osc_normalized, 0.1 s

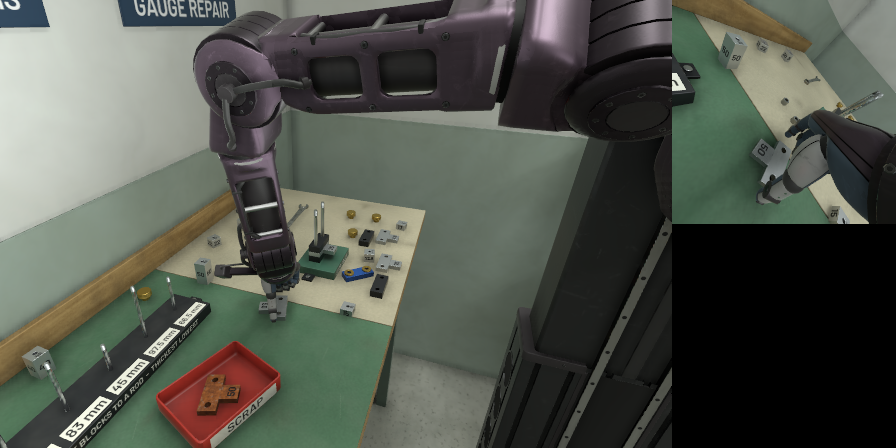R -97 -554 873, -1 0 -100, -93 -36 0, 52, tips 12 -4 105, 13 84 105, 5 36 62, -9 34 55, -18 33 50. Base. Camera 413 -270 1344, -84 -28 -47, -32 95 2

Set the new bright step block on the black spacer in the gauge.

[-0.001, 0.000, -0.014, 0.000, 0.000, 0.000, -0.29, 0.000, 0.000, 0.000, 0.000, 0.000, 0.000, 0.000, 0.000, 0.000, 0.000, 0.000, 0.000, 0.000, 0.000, 0.000, 0.000, 0.000, 0.000]
